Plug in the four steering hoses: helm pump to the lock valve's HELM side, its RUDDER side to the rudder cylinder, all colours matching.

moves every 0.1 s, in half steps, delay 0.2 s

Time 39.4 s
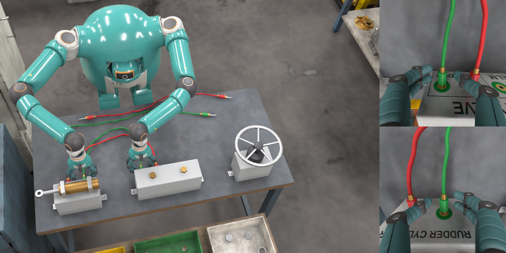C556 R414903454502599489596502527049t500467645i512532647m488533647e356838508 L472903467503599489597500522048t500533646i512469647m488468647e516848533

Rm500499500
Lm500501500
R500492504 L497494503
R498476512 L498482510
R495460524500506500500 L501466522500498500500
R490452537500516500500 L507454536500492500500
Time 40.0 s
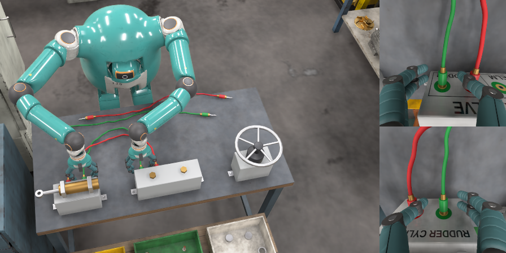C556 R414902455502599489596502528057t500462645i512536647m488536647e356838508 L472902468503599489597500522056t500537645i512464647m488464647e516848533

R487454545500526500500 L520452548498484501500
R486466543499532498500 L539460555498474501500
R487478540499536498500e475478517 L553474562501468502500
R488488538499538498500 L562486563501466502500
R487496536501538497500 L568496562501466502500
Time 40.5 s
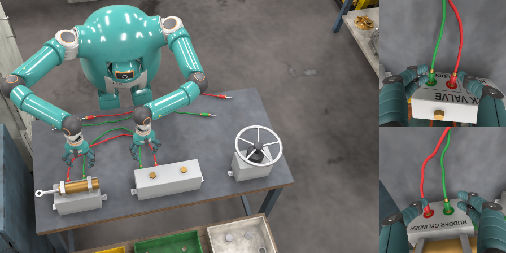C556 R411891465500599488600501507057t500462645i512536647m488536647e349832512 L477891479504599488593501536056t500537645i512464647m488464647e527844536

R486504534502538499500 L570504561501468502500
R486506534500538500500 L572506563500468500500e577500552
R486506534499538498500 L573506564500470500500
R485506535499538498500 L572506563499470503500
R486508534499538498500 L572508563501468502500
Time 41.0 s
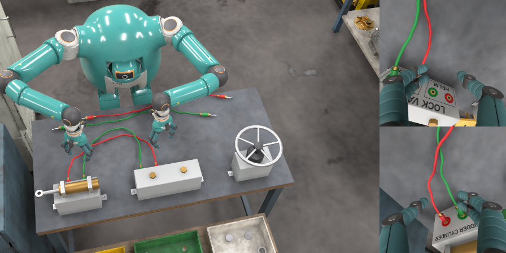C556 R407891475497599488596500472057t500462645i512536647m488536647e344829516 L496891497506599489578502563056t500537645i512464647m488464647e549845547

R486506534499538498500 L572508563500468500500
R486506534500538500500 L572506561500468500500
R486506534500538500500 L572506561500468500500
R486506534499536498500 L572506561501470502500
R486506534499536498500 L572508563501470502500
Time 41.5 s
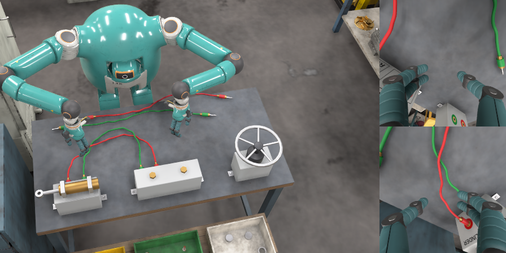C556 R403892484494599489580498440057t500462645i512536647m488536647e339829519 L516892514508599490556504583056t500537645i512464647m488464647e566845566

R486506534499538498500e488490512 L572506563498470501500e538470593
R488508533501538497500 L572506563498470501500
R486506532501538497500 L569506560500470500500
R487506532500534500500 L561506552501472502500
R488506527500530500500 L550504541501478502500
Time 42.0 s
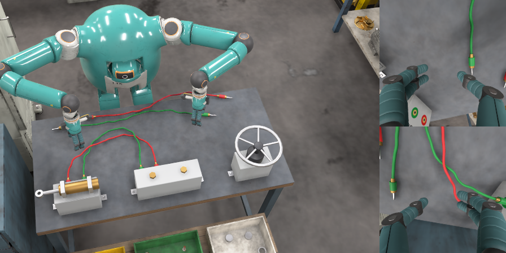C556 R399894494492599491554497416057t500462645i512536647m488536647e335827523 L536894531510599491530505595056t500537645i512464647m488464647e578839590

R492504521500524500500 L538504532500484500500
R495502513500516500500 L524504520500490500500
R497502508500510500500 L514502513500494500500
R498502505500506500500 L509500507
L505500502500498500500
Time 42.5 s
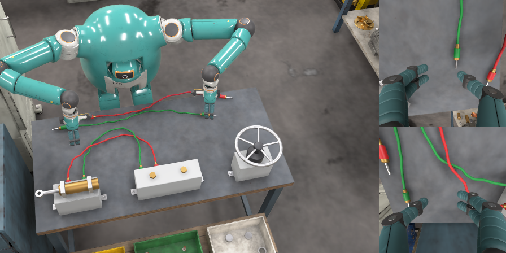C556 R397895500490599492534496406057t500462645i512536647m488536647e332827525 L546895540510599493514506599056t500537645i512464647m488464647e580832607

hold
L500500500
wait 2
B497502500
B489508499
B478515498
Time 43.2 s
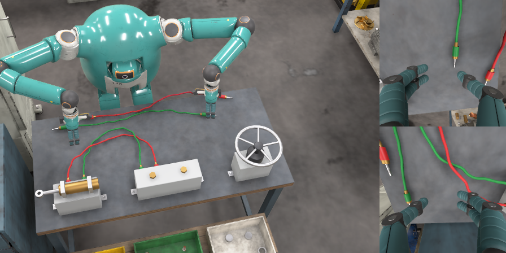C556 R397895500490599493532496405057t500462645i512536647m488536647e332827525 L547895541510599493513506599056t500537645i512464647m488464647e579831609

B467523498
B460528497
B455531497
B455531497
B459529497
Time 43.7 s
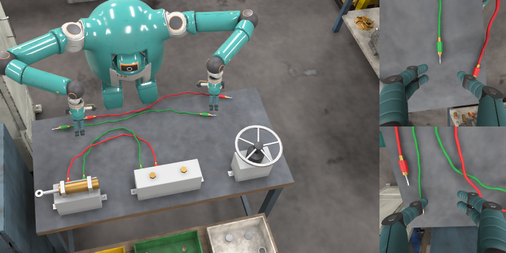C556 R401895515490599493532496405057t500462645i512536647m488536647e337827541 L552895555510599493513505599056t500537645i512464647m488464647e585831622

B466524497
B475518498
B486510499
hold
hold
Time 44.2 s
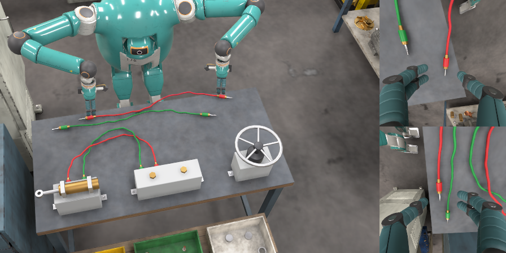C556 R410895540490599492531496405057t500462645i512536647m488536647e345827565 L561895578510599493514506599056t500537645i512464647m488464647e594831644

hold
hold
hold
hold
hold
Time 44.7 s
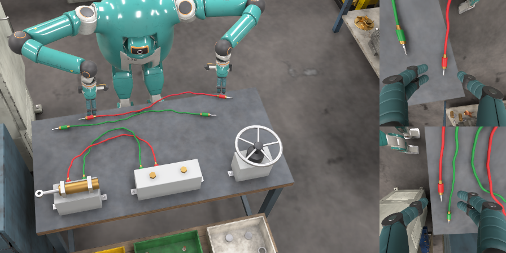C556 R410896540490599493531496405057t500462645i512536647m488536647e345827566 L561896578510599493514505599056t500537645i512464647m488464647e594831645

R498512501t500503500i500496500m500497500 L500510500t500497500i500503500m500503500
R500522504500502500500t500511500i500489500m500489500 L501522502t500489500i500511500m500511500
R499536507t500508499i500494499m500494499 L501538502t500492499i500506499m500506499
R497546508500502500500t500502500i500497500m500498500 L501548502t500498500i500502500m500502500
R498552505t500502500i500498500m500498500 L500552500t500498500i500502500m500502500
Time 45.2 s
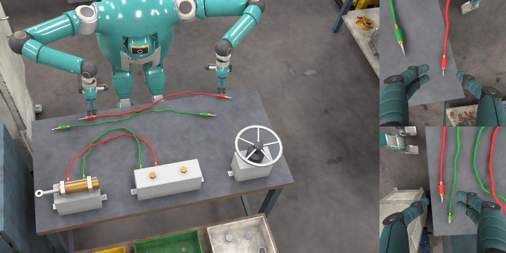C556 R410898541490599493530496405049t500466646i512532647m488533647e345828566 L561898578510599493514506599049t500534646i512467647m488468647e595832645

R498550505499502498500t500515496i500488497m500488497 L502550499t500485496i500512498m500512498
R499542503t500503500i500497500m500497500 L503542501t500497500i500503500m500503500
R499532503t500507499i500494499m500494499 L501532502t500493499i500506499m500506499
R500522500t500495502i500503501m500502501 L500522500t500505502i500498501m500498501
R500516500t500497501 L499514498m500498501
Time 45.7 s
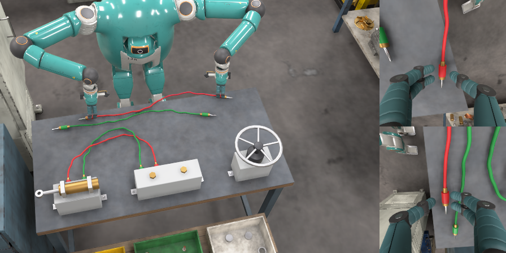C556 R409910542490599493528496404027t500478643i512522645m488523645e345833565 L561910578510599493514506599027t500521644i512477646m488477646e595836644

R500508500i500503501 L500508500
R500504500 L500504500
R500502500 L500502500
hold
hold
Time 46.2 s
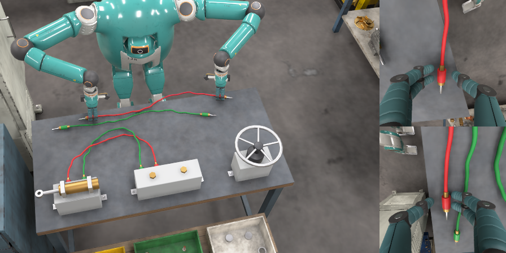C556 R409914542490599493528496404033t500474645i512525647m488524646e346835564 L561914578510599493514506599033t500526645i512475646m488475647e595838643

hold
hold
hold
L502500499
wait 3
R501500497t500504501i500495500m500496501 L499500498t500495500i500505500m500505500
R502500495 L498500496
R502502495t500505500i500495500m500496500 L498502496t500495500i500505500m500505500
R503502497500498500500t500506500i500495500m500494500 L498502496t500495500i500505500m500505500
R501504497t500506500i500495500 L499504498t500495500i500505500m500505500
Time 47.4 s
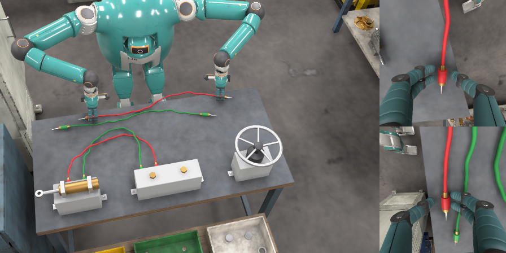C556 R409914542490599493528496404028t500477646i512522647m488522647e346835564 L561914578510599493514506599027t500523645i512478647m488478647e595839643

R499504498t500506500i500495500m500495500 L500506500t500495500i500505500m500505500
R500506500t500506500i500495500m500494500 L500508500t500495500i500505500m500505500
R500506500t500506500i500495500m500499500 L500508500t500500501i500505500m500501500
R500506500t500500499i500495500 Lt500499500i500501500m500502500
R500508500t500507497i500495498m500493498 L499510498t500487495i500509496m500511496
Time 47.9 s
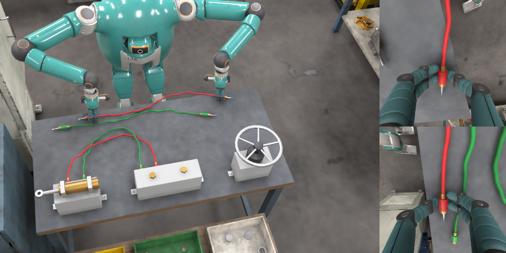C556 R410915541491599493529496404014t500485646i512515647m488516647e346836563 L561915578510599493514506599015t500517646i512485647m488484647e595839642

Rt500519490i500486493m500483493 Lt500476488i500518491m500520491
Rt500530483i500478489m500475489 L499510498500500500500t500468481i500525487m500526486
Rt500532480i500475487m500473487 Lt500470482i500523488
Rt500531481i500476488 Lt500471483i500523489
R500502500 L500504500
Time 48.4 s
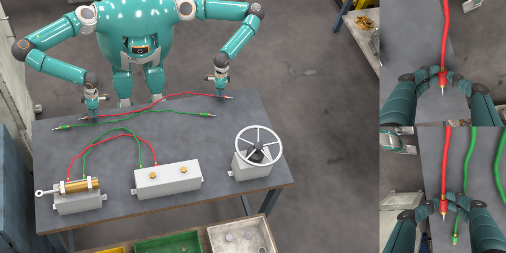C556 R410915541491599493529496404010t500487645i512513646m488515647e346836563 L561915578510599493514505599010t500514644i512487646m488486646e595840642

R500488500 L500492500
R500468500 L500474500
R506442498500496500500 L500450496
R512426493500492500500e508462503 L499434494498504501500t500476487i500519491m500521490
R527432482501482502500e523468488 L501438478495514504500t500478489i500517492m500520491
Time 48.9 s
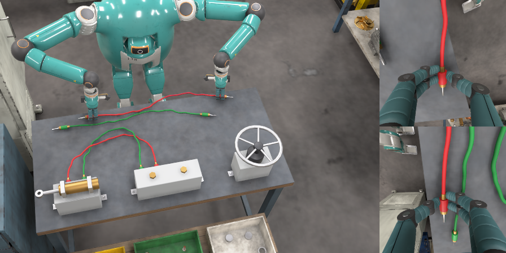C556 R410912541490599493529496404009t500488644i512513646m488515647e346835564 L561913577510599493514505599010t500513644i512487646m488486646e595839642

R544446470501470502500 L502450460492524508500t500476487i500520491m500522490
R553460466503464501500 L503464451491528510500t500473485i500522489m500524488
R552458465501464502500 L502466449489528509500t500471483i500523488m500526487
R551464467501464502500 L501474452487530510500
R553470471500464500500 L500478454488530512500i500523489
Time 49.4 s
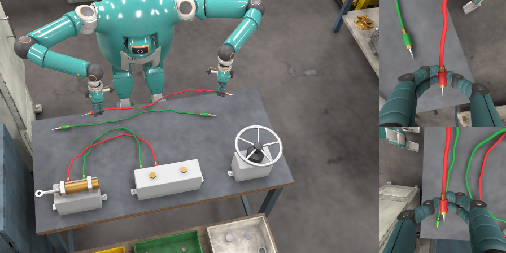C556 R418896535491599492548497412009t500488644i512513646m488515647e352829560 L561899570504599487529511595010t500513644i512487646m488486646e595834643

R555478476500464500500 L498484460489530511500t500472484
R557486480501464502500 L498488464489530509500
R556492485501464502500 L497492467489530509500
R558498488500464500500 L496494469489530511500
R560502492500464500500 L493498473489530511500
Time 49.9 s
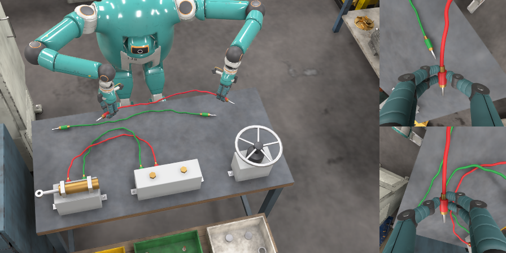C556 R433889528493599490575498434009t500488644i512513646m488515647e365828552 L561893558489597477552525582010t500513644i512487646m488486646e595836640

R560504492501464502500 L493500475489528509500e499504494
R560504492501464502500 L493500475489528509500
R560504494502464499500 L493500473488530512500
R560506494502464499500 L492504475489530511500
R560506492500464500500e554502488 L492500475489530509500
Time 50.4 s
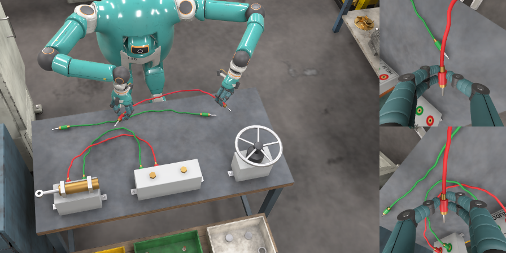C556 R449889525496599489593500463009t500488644i512513646m488515647e379830547 L559892550473592472569538562010t500513644i512487646m488486646e595838638

R560504492500464500500 L492500475489530509500
R560504492501464502500 L492502475489530511500
R560504492501464502500 L493500475489530511500
R558504493500464500500 L493502475491528508500
R550502494500470500500 L493502479492522508500
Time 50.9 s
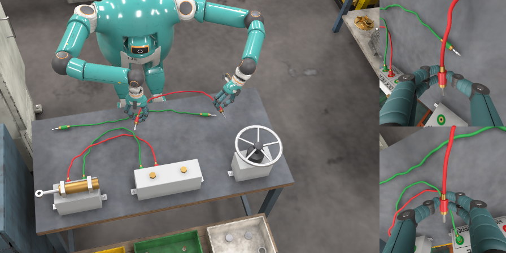C556 R465891523499599489600501496009t500488644i512513646m488515647e393831544 L556892543457586473578551536010t500513644i512487646m488486646e594844632

R541502495500476500500 L493498483492518506500
R530502498500482500500 L498498490495512504500
R519502498500488500500 L499500494497508503500
R510500498500494500500 L498502496
R506500498 L499502498500502500500
